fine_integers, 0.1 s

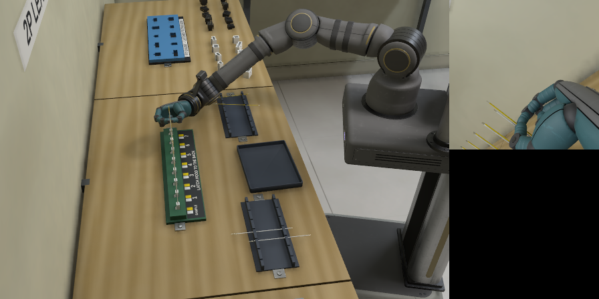R 614 249 915, -27 95 15, 96 29 -6, 0, tips 15 33 90, 17 42 91, 6 38 52. Base. Camera 323 1222 1647, 12 -77 -63, -99 -16 0
61391,24852,91473,-9383,-11719,-10042,0,1498,3285,9010,1663,4178,9140,562,3793,5231,0,0,0

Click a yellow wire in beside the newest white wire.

61430,24803,91412,-9383,-11721,-10044,0,1698,4085,8610,1763,3478,8640,562,3793,5331,-4,-10,0
